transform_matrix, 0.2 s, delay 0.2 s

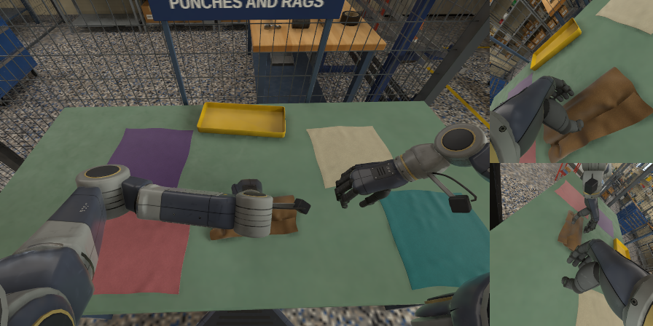R 367 -279 953, 0 2 -100, 5 100 2, 31, tips 15 24 125, 21 70 126, 4 70 125, -13 71 121, -27 72 110. L 389 -24 891, 1 1 -100, -100 -5 -2, 58, tips 15 -10 125, 21 -83 125, 4 -83 125, -12 -84 122, -28 -86 109. Base. Head 0 52. Camera 108 -2 1453, 61 0 -79, 0 -100 0
right matrix: -0.999 0.049 -0.002 0.367 0.049 0.999 0.022 -0.279 0.003 0.022 -1.000 0.953; gripper: 0.031; thumb: 0.015 0.024 0.125; index: 0.021 0.070 0.126; middle: 0.004 0.070 0.125; ring: -0.013 0.071 0.121; little: -0.027 0.072 0.110
left matrix: 0.046 -0.999 0.015 0.389 -0.999 -0.046 0.007 -0.024 -0.006 -0.015 -1.000 0.891; gripper: 0.058; thumb: 0.015 -0.010 0.125; index: 0.021 -0.083 0.125; middle: 0.004 -0.083 0.125; ring: -0.012 -0.084 0.122; little: -0.028 -0.086 0.109
base: 0.000 0.000 0.000
head: -0.001 0.909

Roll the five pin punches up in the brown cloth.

right matrix: -0.999 0.035 -0.005 0.370 0.035 0.999 0.019 -0.263 0.005 0.019 -1.000 0.953; thumb: 0.015 0.023 0.125
left matrix: -0.050 -0.999 0.014 0.389 -0.999 0.050 0.006 -0.016 -0.006 -0.014 -1.000 0.928; gripper: 0.057; thumb: 0.015 -0.011 0.124; middle: 0.004 -0.084 0.125; little: -0.027 -0.086 0.109
